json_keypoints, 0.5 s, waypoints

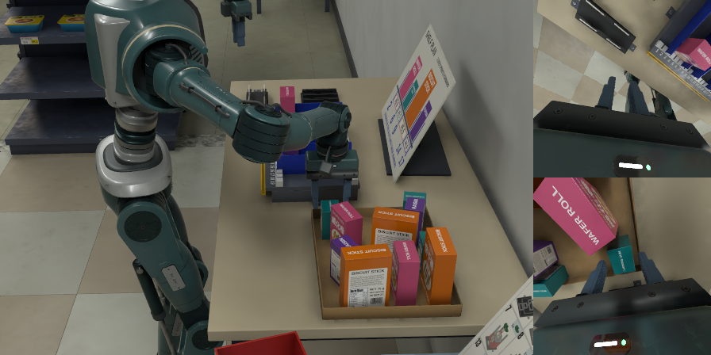R 369 -315 940, 0 0 -100, -97 24 0, 56. L 315 330 1102, 0 0 -100, 11 -99 0, 24. Base. Camera -88 -1566 1797, 21 83 -51, 97 -26 -3
{"right": {"points": [368.8, -314.8, 1060.1, 405.7, -323.9, 940.1, 331.8, -305.4, 940.2]}, "left": {"points": [315.5, 330.2, 1222.3, 317.9, 308.3, 1102.3, 312.9, 352.1, 1102.3]}, "base": [0.0, 0.0, 0.000]}

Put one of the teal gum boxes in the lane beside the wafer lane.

{"right": {"points": [369.1, -314.1, 1044.4, 405.4, -324.3, 924.3, 331.8, -305.0, 924.6]}, "left": {"points": [315.5, 330.3, 1222.3, 317.6, 308.4, 1102.3, 313.1, 352.2, 1102.3]}, "base": [0.0, 0.3, 0.000]}
